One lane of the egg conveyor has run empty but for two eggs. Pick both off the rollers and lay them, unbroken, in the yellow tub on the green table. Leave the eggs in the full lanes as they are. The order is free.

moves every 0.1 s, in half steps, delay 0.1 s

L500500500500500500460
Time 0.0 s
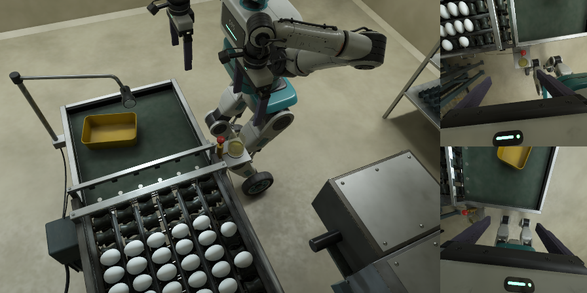C555 R471686476500600500462500592128e457636548 L524679411500600500462500592128e597628419

R499500507 L501502496498500509460
R498500520 L502504491491500522460
R500500530 L506510484489500533460
R501500535 L510520477487500539468e586582509
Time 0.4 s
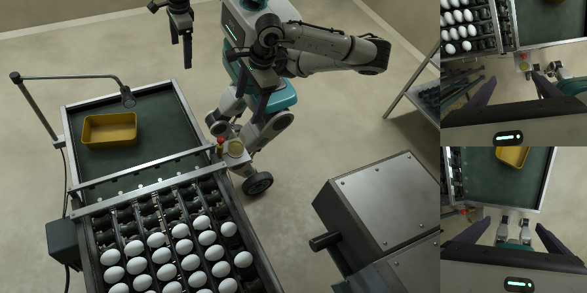C555 R470686479500600500462500592128e457636550 L524679410489599496462499592089e601632418

R498500538 L512530468486498541500e590584528
R498498544 L517542459488498538500e584592537
R500500545 L520554451491500532500e572602534
R498500544 L518566441494500524500e551592529
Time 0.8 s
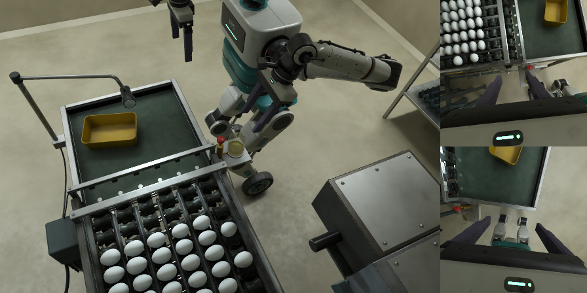C555 R470686488500600499462500592128e454636558 L527687402460591488462496592067e620652423

R498500541 L513574431495498517500
R497500537 L507576426496498510500
R499500528 L502574422499498507500
R499500513 L495572415
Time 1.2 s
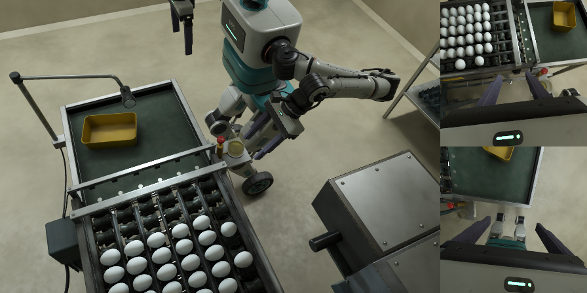C555 R470686497500600499462500592128e451637567 L529705385448584486463493592067e628669427

R500500503 L486568413500498500500
L479564409e467496450
L473556407e457492443
L467550404500498497500e448502435
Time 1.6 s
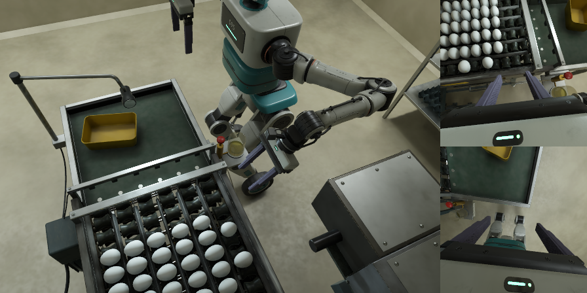C555 R470686497500600500462500592128e451637568 L524719366448584486463492592067e622669417

L464544402
L464536399500498494500
L468530397498498490500
L472522395498498487500
